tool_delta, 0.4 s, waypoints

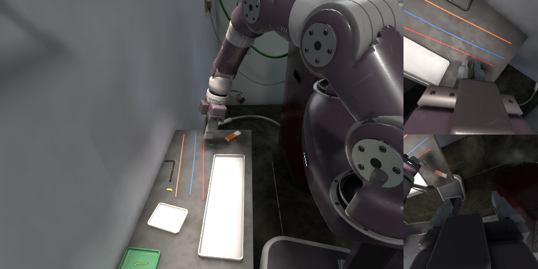R 133 252 828, 0 100 0, 29 0 96, 94. L -33 471 640, -31 95 -8, -21 1 98, 16. Base. Camera 534, -7 59 80, 99 11 0

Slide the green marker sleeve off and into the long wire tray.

R500500500 L492506516499502498500 B501500500
